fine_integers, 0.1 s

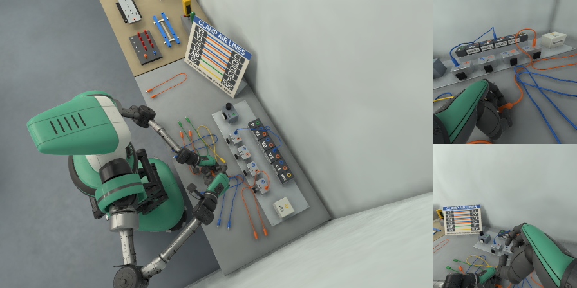R 411 -259 321, 7 70 -71, 98 10 19, 12, tips 18 27 106, 18 66 108, 6 43 74, -10 40 66, -22 39 60. L 438 -191 6, 2 -46 -89, -100 -5 1, 1, tips 18 -34 107, 18 -56 109, 6 -45 63, -10 -44 55, -22 -42 50. Base. Camera 283 -551 1425, 16 33 -93, 90 -43 0
41052,-25931,32064,-16430,-19675,-8725,1242,1771,2726,10639,1764,6619,10808,629,4318,7376,-963,3991,6587,-2170,3882,5954,43827,-19090,554,20104,-19065,4797,111,1766,-3425,10716,1841,-5554,10920,649,-4517,6254,-1005,-4391,5523,-2216,-4197,5011,0,0,0

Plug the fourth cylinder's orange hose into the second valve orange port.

41057,-25936,32059,-16429,-19675,-8725,1301,1769,2721,10639,1764,6608,10809,640,4330,7376,-964,3994,6591,-2153,3925,5919,43821,-19130,48,20106,-19067,4790,0,1786,-4632,10105,2148,-4361,10121,649,-4518,6268,-1016,-4411,5505,-2182,-4198,5003,-5,1,3
